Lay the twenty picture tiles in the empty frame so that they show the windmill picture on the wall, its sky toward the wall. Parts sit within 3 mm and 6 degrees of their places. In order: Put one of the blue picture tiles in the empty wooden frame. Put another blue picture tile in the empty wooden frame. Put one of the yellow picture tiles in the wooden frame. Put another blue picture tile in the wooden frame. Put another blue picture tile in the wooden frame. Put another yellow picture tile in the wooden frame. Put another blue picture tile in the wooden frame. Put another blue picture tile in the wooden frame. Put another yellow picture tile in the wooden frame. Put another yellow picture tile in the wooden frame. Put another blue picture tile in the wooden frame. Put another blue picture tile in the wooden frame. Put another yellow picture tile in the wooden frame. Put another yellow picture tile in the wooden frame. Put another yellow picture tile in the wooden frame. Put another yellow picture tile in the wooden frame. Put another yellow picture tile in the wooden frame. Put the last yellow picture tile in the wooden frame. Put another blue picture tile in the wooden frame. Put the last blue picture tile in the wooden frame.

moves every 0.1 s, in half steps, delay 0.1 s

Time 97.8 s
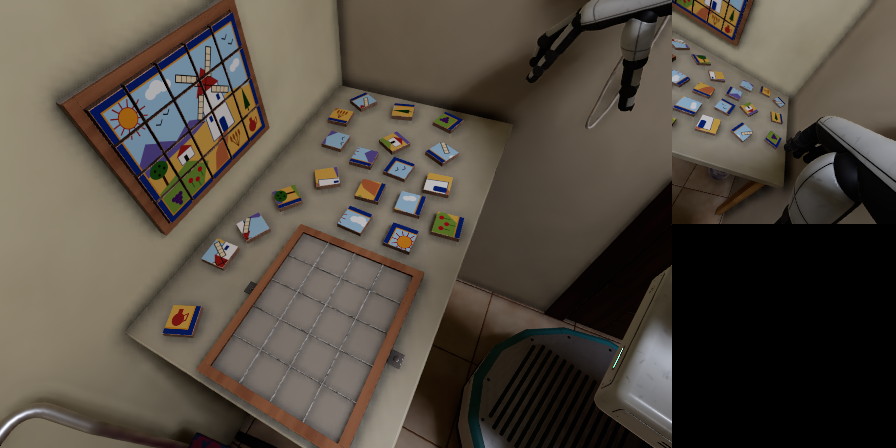C552 R605601402500600500427500569136t521485675i530648677m506649678r482650673l460647646e642509285

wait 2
Ri501500500m501500500r500485502l500497502
Ri503500500m502500500r501441491l502469509
Rm503500500r502416458l509424494
Ri503501500r503429424l510414454
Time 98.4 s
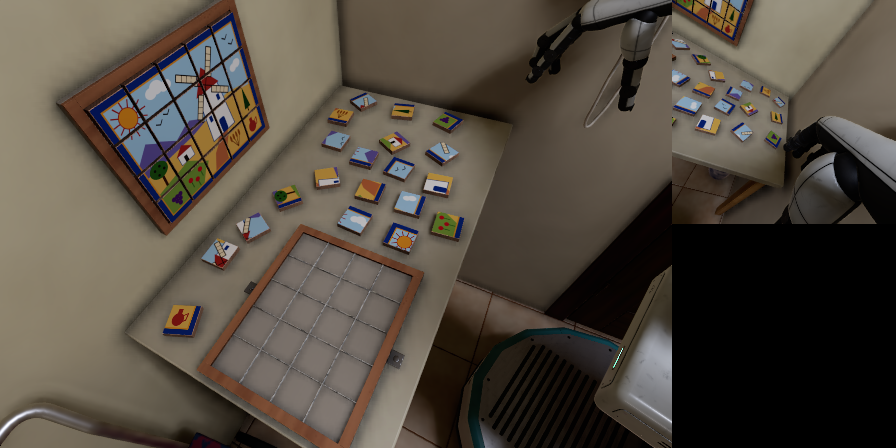C552 R605601402500600500427500569136t521485675i532648677m507649678r483608670l461627654e642509285

Rr501468434l507445436
Rr501494465l501486451
Rl501501481
Rr501500497
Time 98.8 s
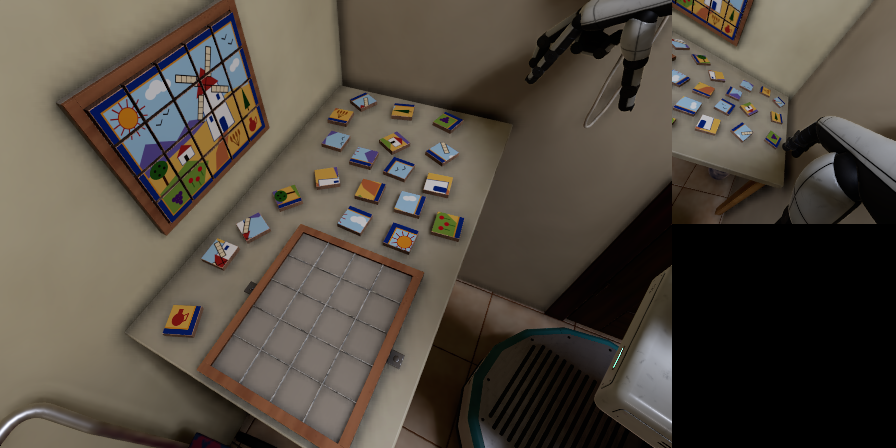C552 R605601402500600500427500569136t521484675i534648677m509649678r485557596l469555591e642509285

R498502499t500503501i500496501m500497500l501500495
R487510494t500509502i500491501m500491500
R471520489t500511501i500489500m500488500
R454532483t500511500i500493499m500488500
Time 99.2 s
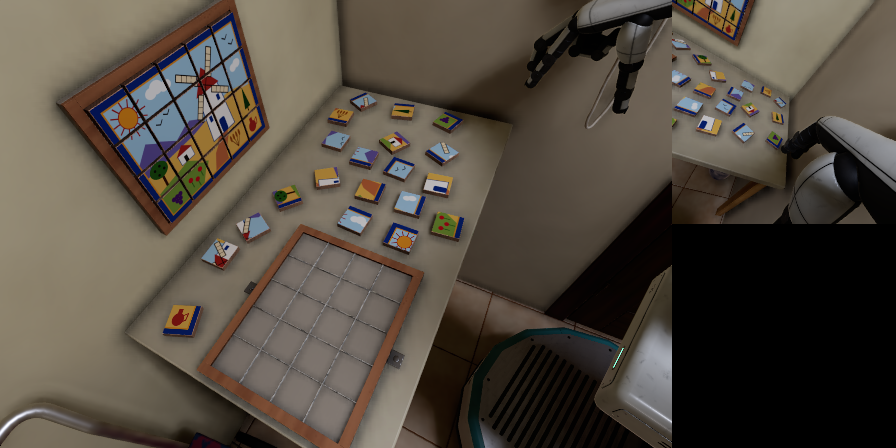C552 R603603402500600500427500569130t522490677i534640679m509643678r486557594l470555586e642509285

R441542474502498501500t500510500i500492499m500488500
R429548467t500511500i500489500m500488500
R423548462502498501500t500512500i500488500m500488500
R419544456502496501500t500511500i500488500m500488500
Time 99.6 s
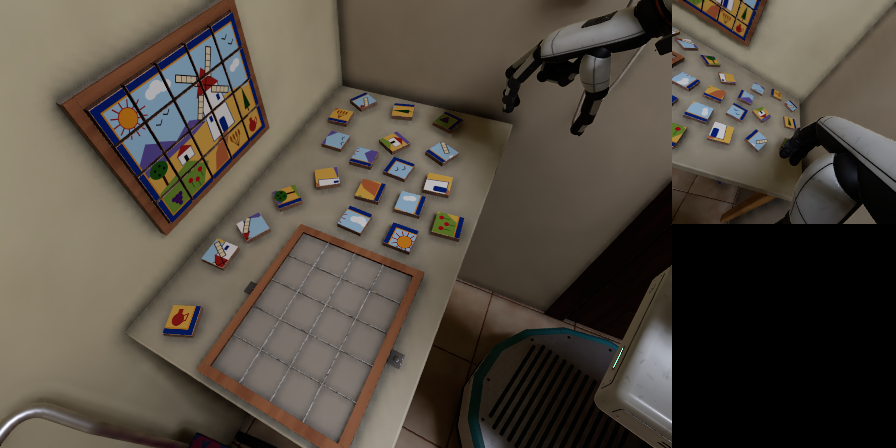C552 R589612396501600500427501568101t522504677i534627678m509627678r486557593l470555585e643509286

R421538451500496503500t500511500i500490500m500490500
R421530442500494503500t500503500i500495500m500495500
R423520436500492503500t500503500i500497500m500497500
R431504427500490503500t500503500
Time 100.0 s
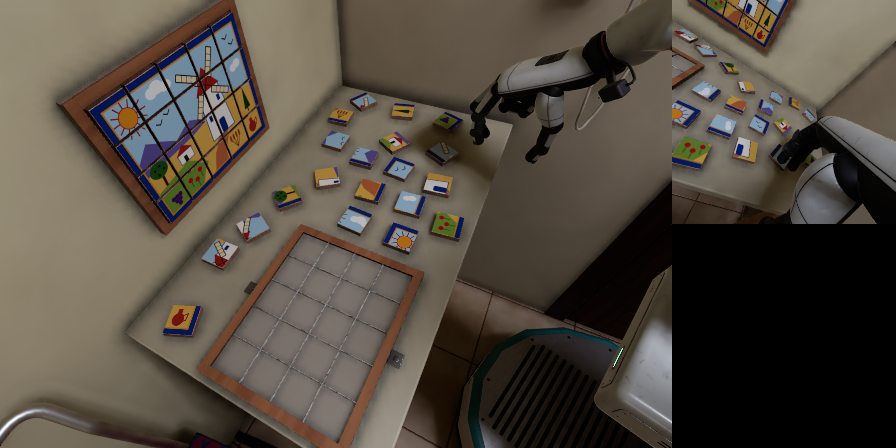C552 R571620385501600500424501565080t522515677i534616678m509617678r486557593l470555585e643509288

R436490421500488503500t500504500i500497500m500497500l500500499
R442478413499486502500t500514499i499492500m500492499r500501497l501501497
R451472415497484503500t500502500i500499500m500498500r500501500l501500499
R456476425497482503500t500498500i500502500m500502500r500500501
